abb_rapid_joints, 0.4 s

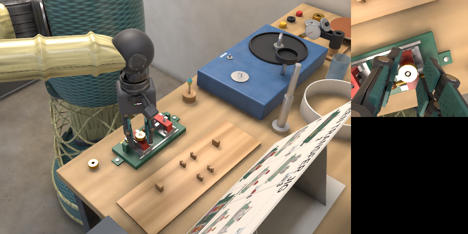R joints 114 31 82 123 110 83 -83, 535 23 72, 0 0 -100, -12 -99 0, 32. Torso joints 396. Camera 1137 -105 697, -68 25 -68, 34 94 1
MoveAbsJ [113.9,30.5,82.3,122.8,110.0,83.1,-83.3], vmax, fine, tool0;
g_MoveTo 31.5;
Set_torso [396.0];

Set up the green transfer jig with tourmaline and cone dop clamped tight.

MoveAbsJ [111.2,30.8,85.1,122.8,108.8,85.4,-106.5], vmax, fine, tool0;
g_MoveTo 10.6;
